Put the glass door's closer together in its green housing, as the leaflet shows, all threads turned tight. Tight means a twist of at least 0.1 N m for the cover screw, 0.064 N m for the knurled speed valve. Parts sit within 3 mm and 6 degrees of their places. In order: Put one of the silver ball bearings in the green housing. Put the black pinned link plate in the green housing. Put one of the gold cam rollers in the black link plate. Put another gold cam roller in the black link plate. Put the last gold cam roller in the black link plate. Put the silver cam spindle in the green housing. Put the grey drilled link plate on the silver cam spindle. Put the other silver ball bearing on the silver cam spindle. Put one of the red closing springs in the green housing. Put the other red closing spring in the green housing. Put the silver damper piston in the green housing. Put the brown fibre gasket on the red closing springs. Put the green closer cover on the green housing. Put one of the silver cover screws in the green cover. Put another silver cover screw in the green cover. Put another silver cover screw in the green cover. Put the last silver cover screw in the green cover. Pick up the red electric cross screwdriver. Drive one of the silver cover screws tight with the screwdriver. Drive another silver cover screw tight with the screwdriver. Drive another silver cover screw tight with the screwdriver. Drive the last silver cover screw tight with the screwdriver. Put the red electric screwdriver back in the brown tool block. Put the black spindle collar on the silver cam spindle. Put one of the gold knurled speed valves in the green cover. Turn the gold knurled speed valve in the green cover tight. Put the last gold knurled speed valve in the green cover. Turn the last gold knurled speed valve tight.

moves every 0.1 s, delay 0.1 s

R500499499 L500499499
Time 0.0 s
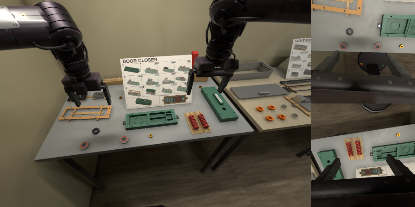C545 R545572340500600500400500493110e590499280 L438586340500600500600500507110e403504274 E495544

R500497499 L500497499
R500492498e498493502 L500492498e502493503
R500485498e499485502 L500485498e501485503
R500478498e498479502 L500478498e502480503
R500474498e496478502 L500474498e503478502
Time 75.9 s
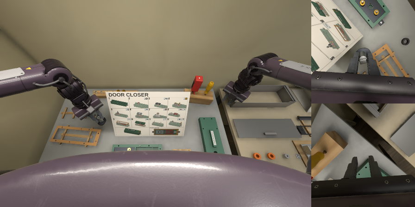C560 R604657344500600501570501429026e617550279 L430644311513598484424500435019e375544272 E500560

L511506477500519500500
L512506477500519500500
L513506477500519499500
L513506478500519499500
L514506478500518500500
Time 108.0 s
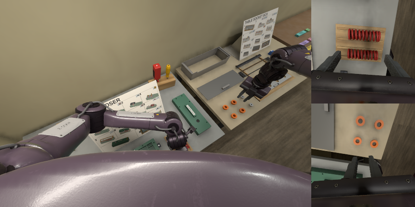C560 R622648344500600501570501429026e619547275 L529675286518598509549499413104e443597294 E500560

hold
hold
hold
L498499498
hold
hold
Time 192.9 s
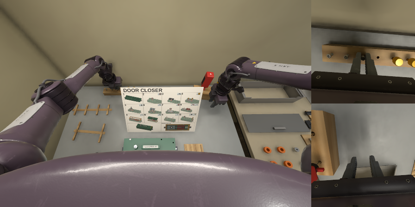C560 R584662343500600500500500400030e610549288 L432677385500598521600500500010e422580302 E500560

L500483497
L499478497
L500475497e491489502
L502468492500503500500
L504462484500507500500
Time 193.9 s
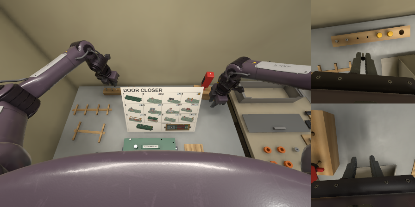C560 R584662344500600500500500400030e610548288 L436649372504598521597501475010e398572293 E500560

L512479464499519500500e481479490
L512488463499519500500e484483490
L512496463499519500500e487492489
L511501464500519500500e489498488
L511502464500519499500
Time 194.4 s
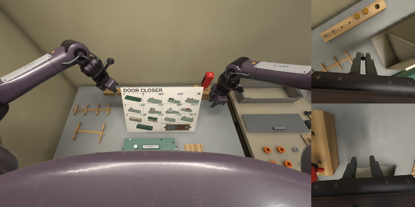C560 R584662344500600500500500400030e610549288 L443640352511598517582501443010e387564285 E500560

L511502464500519499500
L511503463499519500500
L511504464499519500500
L512505464500519500500
L511506463500518500500
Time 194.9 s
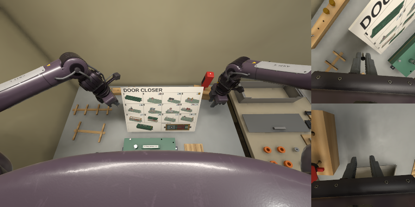C560 R584662344500600500500500400030e610549289 L449642333517598512556500417010e381564278 E500560

L511506464500518500500
L510506464500519500500
L511505464500519500500
L511506464499518500500
L511506464499519500500
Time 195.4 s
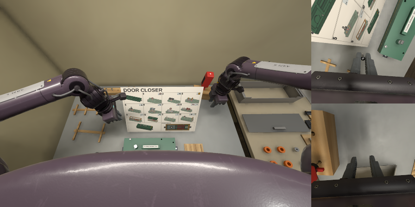C560 R584662344500600500500500400030e610549289 L455645313520598505523501403010e379565273 E500560

L510505464500519500500e500501499
L510505464500518500500e500501500
L510506464500518499500
L510506463500519500500
L510506463500519500500
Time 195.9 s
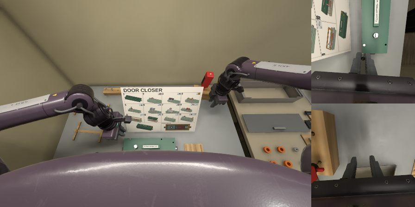C560 R584662344500600500500500400030e610549289 L461649294521598497487500401010e378566272 E500560

L511506464500518500500
L510509467500517500500
L508513471500515500500
L505520480499510500500
L502523490500505500500
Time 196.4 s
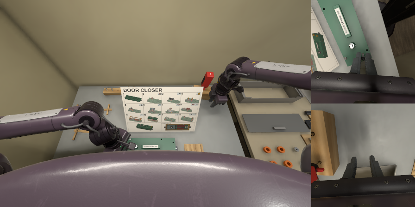C560 R584662344500600500500500400030e610549289 L466654275518598491455500411010e381573273 E500560

L500515496
hold
hold
hold
hold
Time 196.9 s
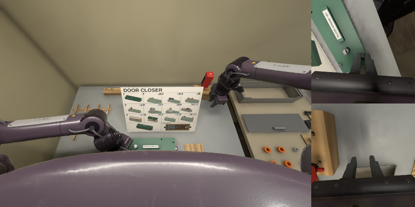C560 R584662344500600500500500400030e610549289 L467660273518598490451500413010e382576272 E500560

hold
L500500500
hold
L499500500
hold
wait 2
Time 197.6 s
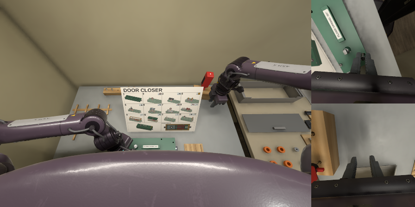C560 R584662344500600500500500400030e610549289 L466660273518598490451500413010e382576272 E500560

L498501499
L496503498501500500500
L495504497
L496504497
L497505499
L499505499
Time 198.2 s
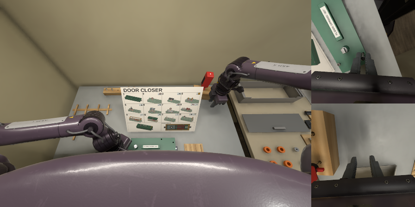C560 R584662344500600500500500400030e610549289 L465662273518598491451501413010e381575270 E500560

L500504499
L500503499
L499502499
hold
hold
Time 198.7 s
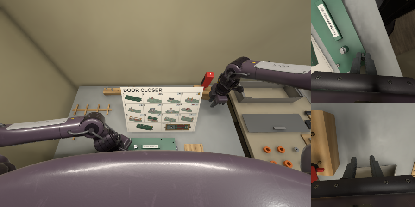C560 R584662344500600500500500400030e610549289 L465664273518598491451501413010e381576270 E500560

hold
L500511499
L500522499
L500522499e503505502
L500516499
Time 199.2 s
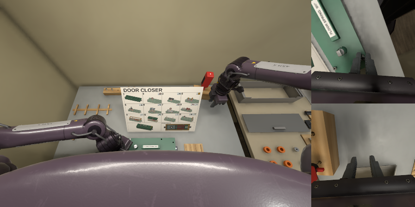C560 R584662344500600500500500400030e610549289 L465671273518598490451500413010e382578269 E500560

L500508500
hold
hold
L499501500501500500510
L499501500501500500508
hold
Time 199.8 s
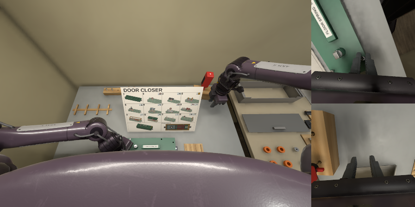C560 R584662344500600500500500400030e610549289 L465674273518598491451501413010e382578270 E500560

hold
hold
hold
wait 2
L500486500
L499474502500498500507
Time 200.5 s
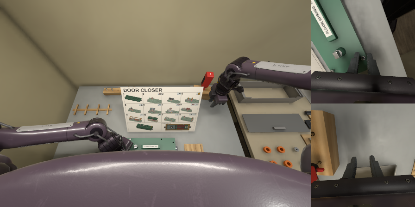C560 R584662344500600500500500400030e610549289 L465674273518598491451501413018e382578270 E500560

L495476510500493500500
L492482520500489500500
L490490527500485500500
L487497532500483500500
L487500534500482499500
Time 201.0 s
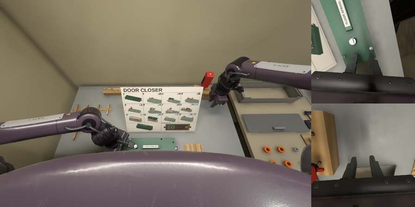C560 R584662344500600500500500400030e610549289 L462663282519598494466501406025e379573269 E500560

L487500534500482499500
L487499533500482500500
L487499534500482500500
L487500534500482500500
L487500533500482500500
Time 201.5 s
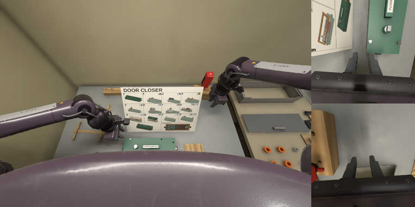C560 R584662344500600500500500400030e610549289 L455663301521598501500501400025e378570268 E500560

L487499534500482500500
L487500534500482500500e504499509
L486500533500481500500
L486500533500481500500
L487499534501482500500
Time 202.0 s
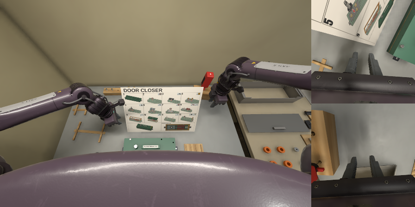C560 R584662344500600500500500400030e610549289 L448664320519598507535500406025e379570272 E500560

L487499533501482500500
L486499533500482500500
L486499533500482500500
L487499533500482500500
L486499533501482501500
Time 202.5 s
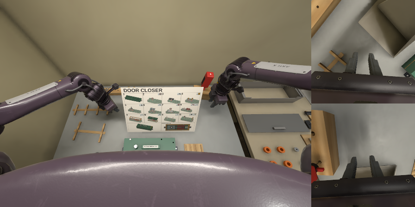C560 R584662344500600500500500400030e610549289 L440664340516598513565500424025e383572277 E500560

L486499533501482501500
L487500532500482500500
L487499533500482500500e516501519
L486499533501481500500e518500521
L486499533501481500500
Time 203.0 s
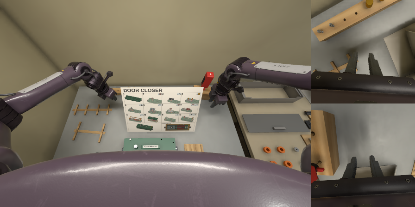C560 R584662344500600500500500400030e610549289 L433664359510598518587500451025e390574285 E500560

L486499533500482500500
L486499533500482500500
L487500532501482500500
L488503529501484501500
L489508524500486501500
